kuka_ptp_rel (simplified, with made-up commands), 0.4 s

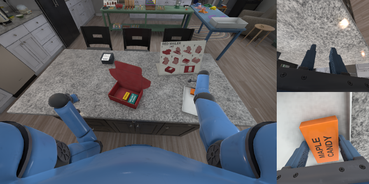R joints 28 52 31 -16 -83 89, 601 -565 1027, -12 -25 -96, 90 -43 0, 73. L joints 35 4 135 0 -106 0, 427 459 1177, 45 32 -84, -57 82 0, 34. Torso joints 843. Base. Head 0 55. Camera 103 0 1758, 57 0 -82, 0 -100 0

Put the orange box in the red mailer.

R: PTP_REL {A1 0.05, A2 0.09, A3 -0.17, A4 -0.03, A5 0.01, A6 -0.02}
R: GRIP(70.2)
L: PTP_REL {A1 -0.06, A2 0.01, A3 -0.01, A4 -0.05, A5 -0.01, A6 0.03}
